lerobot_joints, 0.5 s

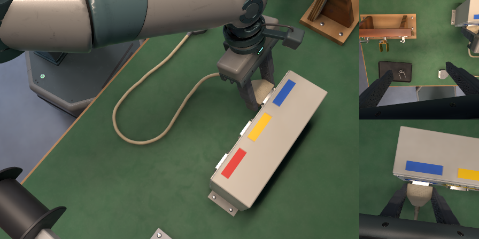R joints 92 16 -114 70 -100 60 -111, 805 -109 63, 34 -4 -94, -13 -99 0, 54. L joints 98 20 -84 68 93 -101 48, 731 135 286, 0 0 -100, 0 -100 0, 128. Torso joints 708. Camera 829 -409 715, -21 24 -95, 87 49 -7
{"right_j1.pos": 92.1, "right_j2.pos": 15.9, "right_j3.pos": -113.6, "right_j4.pos": 70.2, "right_j5.pos": -100.1, "right_j6.pos": 60.1, "right_j7.pos": -111.5, "right_grip.pos": 42, "left_j1.pos": 97.9, "left_j2.pos": 20.4, "left_j3.pos": -83.9, "left_j4.pos": 67.7, "left_j5.pos": 93.4, "left_j6.pos": -100.9, "left_j7.pos": 48.1, "left_grip.pos": 100, "t1.pos": 707.8}

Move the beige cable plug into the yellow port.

{"right_j1.pos": 93.0, "right_j2.pos": 17.1, "right_j3.pos": -114.1, "right_j4.pos": 75.0, "right_j5.pos": -101.4, "right_j6.pos": 60.6, "right_j7.pos": -107.8, "right_grip.pos": 34, "left_j1.pos": 98.0, "left_j2.pos": 20.7, "left_j3.pos": -83.8, "left_j4.pos": 68.5, "left_j5.pos": 93.5, "left_j6.pos": -100.9, "left_j7.pos": 48.6, "left_grip.pos": 100, "t1.pos": 708.0}
